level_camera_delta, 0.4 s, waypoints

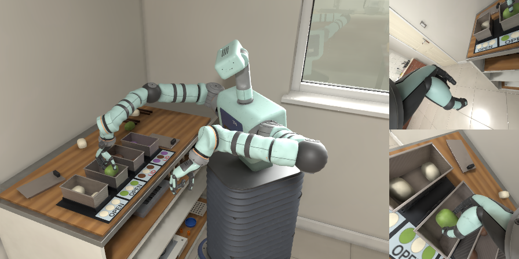R -349 758 1095, 39 90 -17, -83 43 36, 22, tips 13 15 105, 12 62 105, 5 37 56. L -45 665 839, 0 100 0, 91 0 41, 26, tips 13 -13 105, 12 -65 105, 6 -37 62. Base. Camera 849, 0 47 88, 100 1 0

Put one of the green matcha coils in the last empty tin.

R510537496500499500486t499506499i502494499m500500500 L500500500500500500499t500500500i500501500m500500500 B500500501
